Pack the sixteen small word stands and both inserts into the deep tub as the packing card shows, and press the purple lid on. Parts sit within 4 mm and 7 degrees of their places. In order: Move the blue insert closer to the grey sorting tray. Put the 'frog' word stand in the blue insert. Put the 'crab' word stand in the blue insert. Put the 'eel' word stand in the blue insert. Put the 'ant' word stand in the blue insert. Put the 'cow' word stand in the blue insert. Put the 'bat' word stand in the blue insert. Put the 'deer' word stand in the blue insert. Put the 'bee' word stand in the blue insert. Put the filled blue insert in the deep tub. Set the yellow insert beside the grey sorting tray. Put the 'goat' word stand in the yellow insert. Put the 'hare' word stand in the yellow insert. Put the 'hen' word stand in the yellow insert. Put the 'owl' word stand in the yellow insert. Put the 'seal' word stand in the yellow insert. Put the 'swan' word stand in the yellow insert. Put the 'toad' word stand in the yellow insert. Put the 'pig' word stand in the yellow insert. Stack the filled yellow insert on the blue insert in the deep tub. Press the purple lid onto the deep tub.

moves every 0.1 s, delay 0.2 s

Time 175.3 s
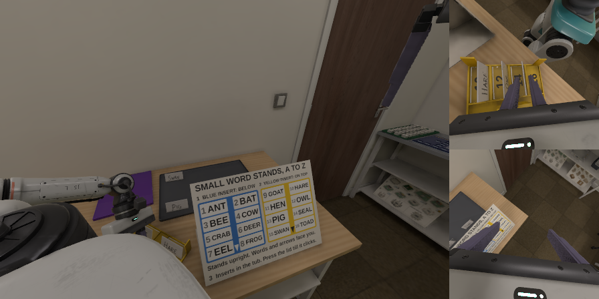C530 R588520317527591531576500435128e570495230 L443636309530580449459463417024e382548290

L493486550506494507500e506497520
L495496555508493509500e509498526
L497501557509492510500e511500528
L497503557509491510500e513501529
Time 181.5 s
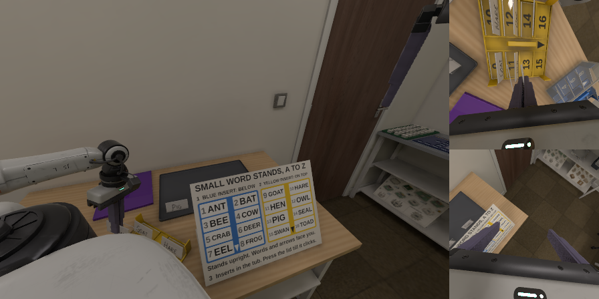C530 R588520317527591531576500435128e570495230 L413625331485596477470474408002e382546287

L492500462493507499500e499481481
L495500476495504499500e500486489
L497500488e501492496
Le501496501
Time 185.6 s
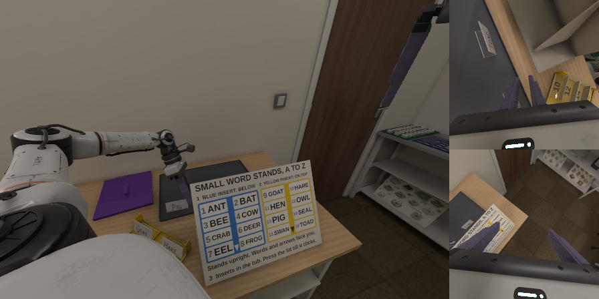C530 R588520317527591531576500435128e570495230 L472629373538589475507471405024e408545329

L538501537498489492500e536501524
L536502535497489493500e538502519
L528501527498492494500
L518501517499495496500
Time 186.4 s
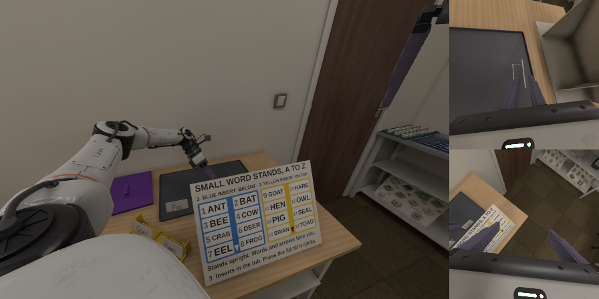C530 R588520317527591531576500435128e570495230 L494630394557580480522462410024e430548342

L500501500
L503504499
L506509498
L510514497
L513518496500501500500
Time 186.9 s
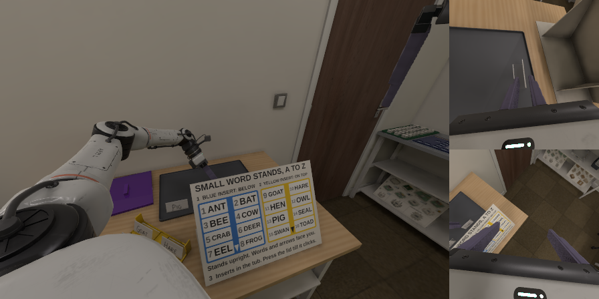C530 R588520317527591531576500435128e570495230 L494631394557580481523462410024e431549343

L513519495
L512517496
L509512497
L505508498
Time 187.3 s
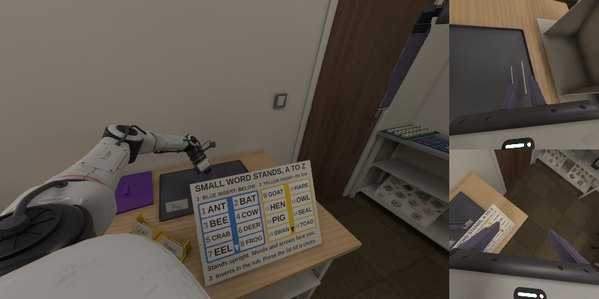C530 R588520317527591531576500435128e570495230 L499638392556580480522462410024e435551343

L502504499
hold
hold
L500500500500500500476
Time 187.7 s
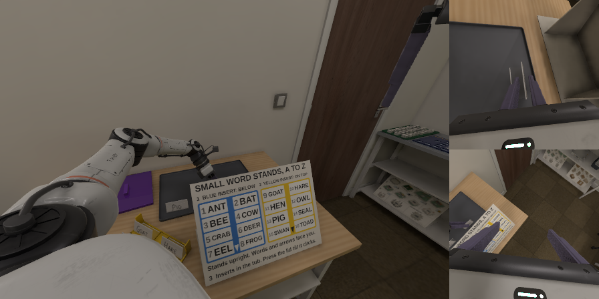C530 R588520317527591531576500435128e570495230 L502642391556580480522462410024e437553344

hold
hold
hold
hold
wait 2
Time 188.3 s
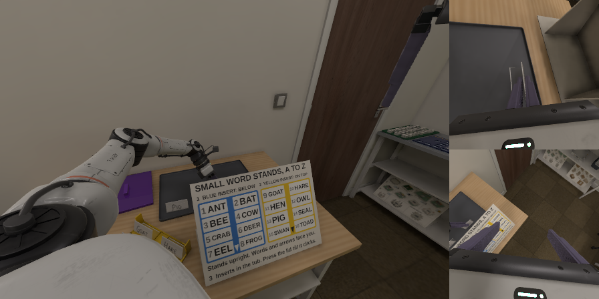C530 R588520317527591531576500435128e570495230 L502642391556580480522462410002e437553344

hold
L500489500
L500477500
L500465500
L500460499
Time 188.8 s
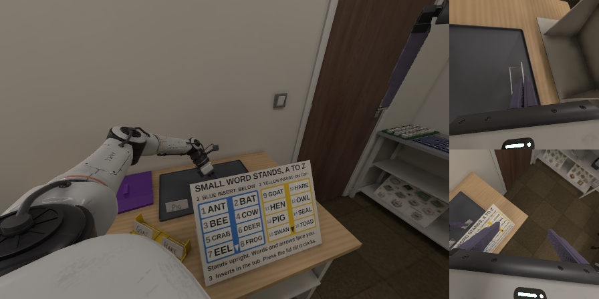C530 R588520317527591531576500435128e570495229 L502638391556580480522463410002e436552344

L500467499500500500500
L500479500
L501490500
hold
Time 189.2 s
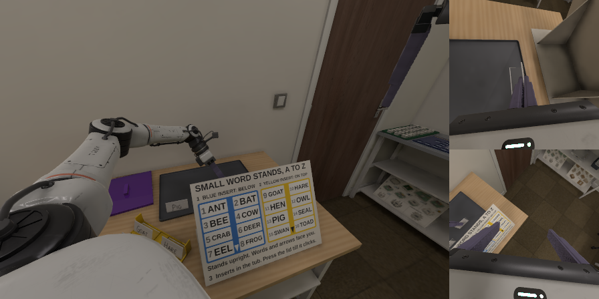C530 R588520317527591531576500435128e570495230 L502624391556580481522463410002e430546342

L500500500
hold
hold
B500500507
B499500521
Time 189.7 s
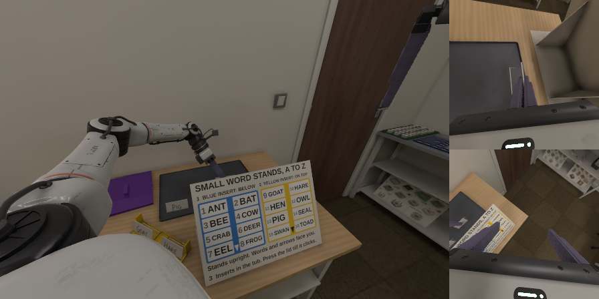C530 R588520317527591531576500435128e570495230 L502622391556580480522463410002e429545342

R499500501 B499500536
L497500501 B500500548
R498500501 B500500557
B499500565
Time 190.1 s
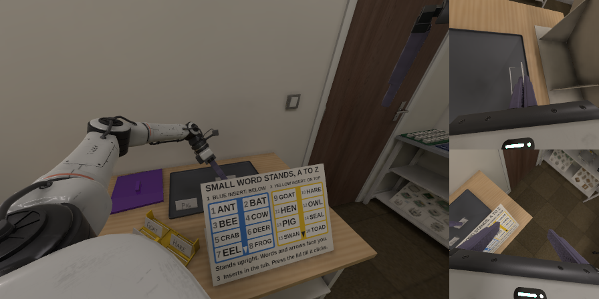C530 R588520317527591531576500435128e570495230 L502622392556580481522463410002e429545342

B499500570
B499500571
L499500500 B499500569
L500500499 B499500564
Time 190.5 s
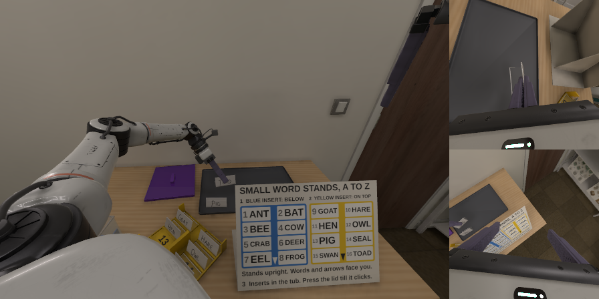C530 R588520317527591531576500435128e570495230 L501622392556580481522463410002e429545342

B500500556
B500500545
L502500500 B500500533
Le502498501 B499500519
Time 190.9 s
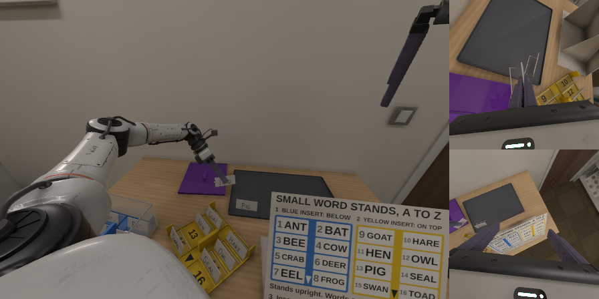C530 R588520317527591531576500435128e570495229 L501622391556580481522463410002e431545343

R501500499
R502500498 L502499500
hold
L500500500
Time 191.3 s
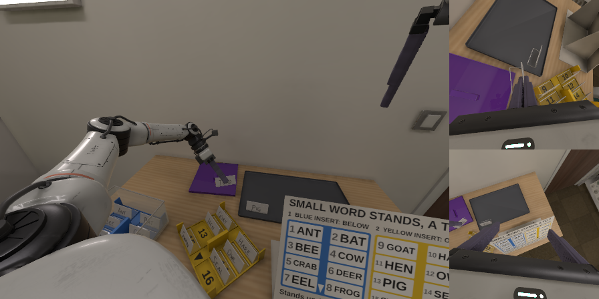C530 R588520316527591531576500435128e570495230 L502622391556580480522463410002e429545342

R499500501
hold
hold
hold
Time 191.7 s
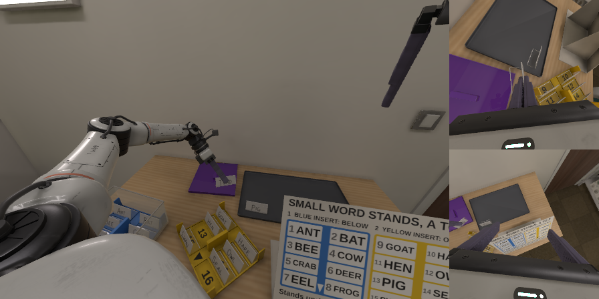C530 R588520317527591531576500435128e571495229 L502622391556580480522463410002e429545342

L498500490501504501500
L495501477502509502500
L492502462503516504500
L489502449503522505500
L488502444503524504500
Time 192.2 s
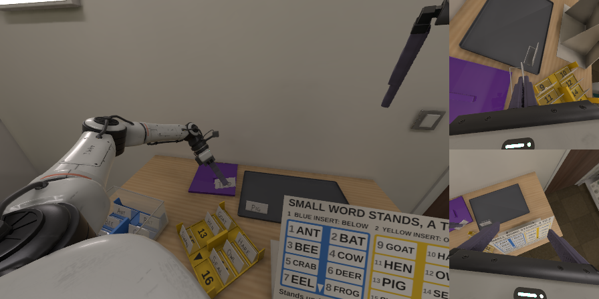C530 R588521317527591531576500435128e570495230 L501623387554582478517465408002e426545341

L487502443501524504500
L487502443500525503500
L488502443499525502500
L487502443498525502500
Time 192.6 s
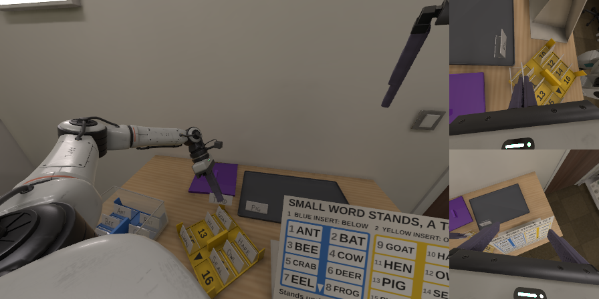C530 R588521317527591531576500435128e570495230 L495624360536586465482470406002e416544335

L487501443497525501500
L488501443495525500500
L488501444494524500500
L489500447494522499500
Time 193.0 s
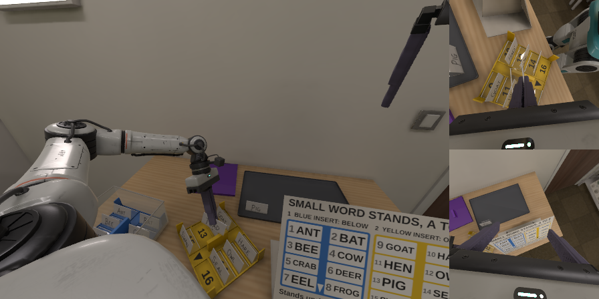C530 R588521317527591531576500435128e570495230 L491624338521586454453468418002e413545334

L490500453494520498500
L492500467495514498500
L495500480496508499500
L498500491498504500500
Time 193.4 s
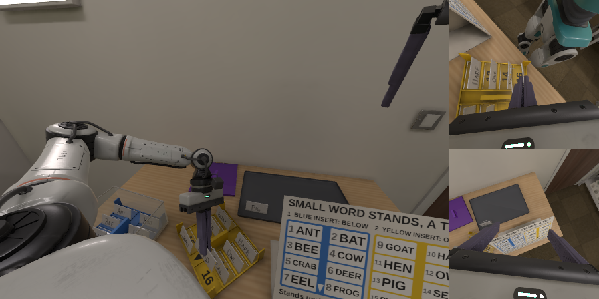C530 R588521317527591531576500435128e570495230 L486625315505582443428464441002e414545334

hold
L500500500
hold
L500501500
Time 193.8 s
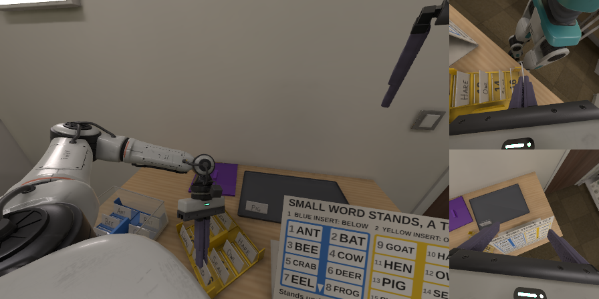C530 R588521317527591531576500435128e570495230 L485625309501580441423463449002e415545335

L501506500
L501513500499500499500
L501520499e508500506
L502525499e511500507
L502526499
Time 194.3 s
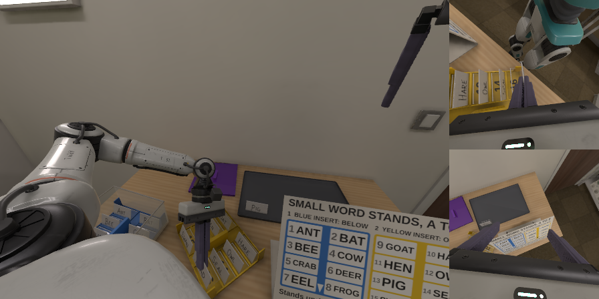C530 R588521317527591531576500435128e571495229 L485630309501579439423462449002e417546336

L501525498
L501519499
L501511500501499500522
L500506500
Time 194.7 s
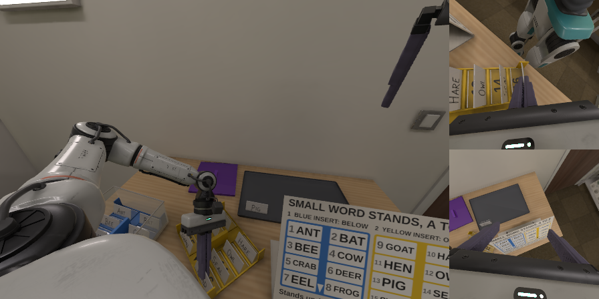C530 R588521317527591531576500435128e570495229 L486640308501580440423463449002e421547338

hold
hold
hold
hold
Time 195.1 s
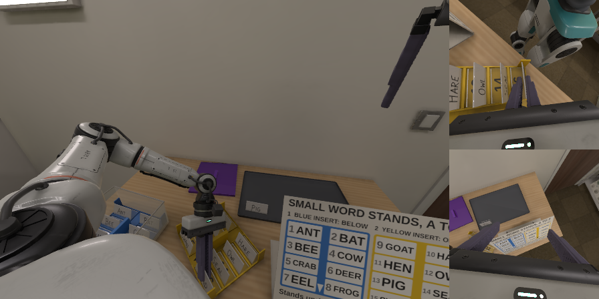C530 R588521317527591531576500435128e571495230 L486642308502580440423463448021e422547339

hold
hold
hold
hold
L500490507
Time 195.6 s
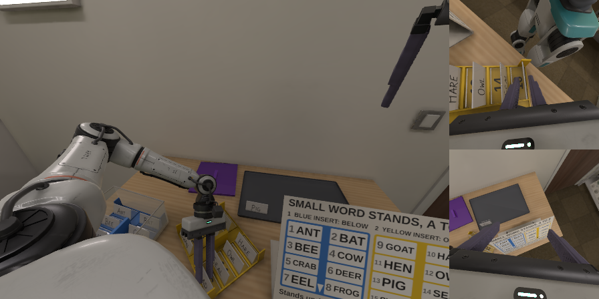C530 R588521317527591531576500435128e570495230 L486642308502580440423463448024e422548339

L500480515
L500472522
L502469526500499500500
L511475533501495500500
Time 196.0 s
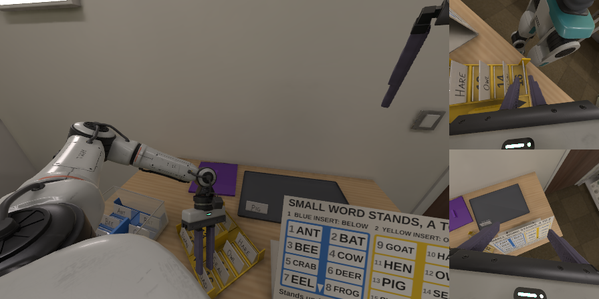C530 R588521317527591531576500435128e570495230 L486634314502580440423463448024e419546337

L520485539502491501500
L527494541502488501500e521496512
L530500542502486501500e524496511
L532503542502485500500e525498511
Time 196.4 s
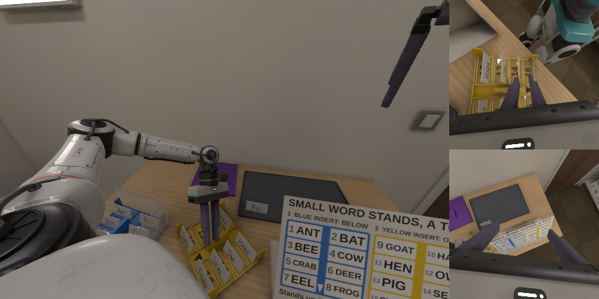C530 R588521317527591531576500435128e570495230 L492627328507581442429464440024e421545338

L532504541501484500500
L532504542501484500500
L532504542501484500500
L533504541500484499500
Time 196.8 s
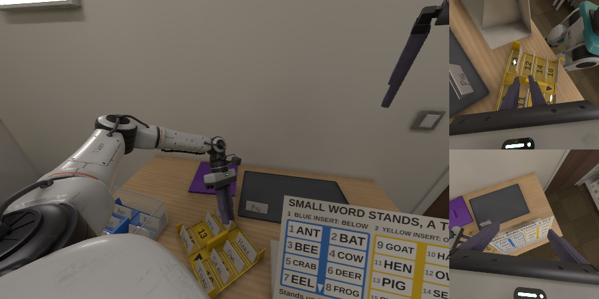C530 R588521317527591531576500435128e570495230 L506628347520582446445464425024e433544343

L533504541500484499500
L532504541500484499500
L530503539499485499500
L522503529499489499500
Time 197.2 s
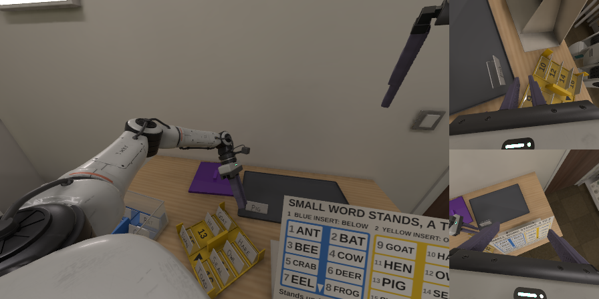C530 R588521317527591531576500435128e570495230 L522629368534581453467463413024e451549347

L514503518500493499500
L507502509500496499500
hold
L500501501
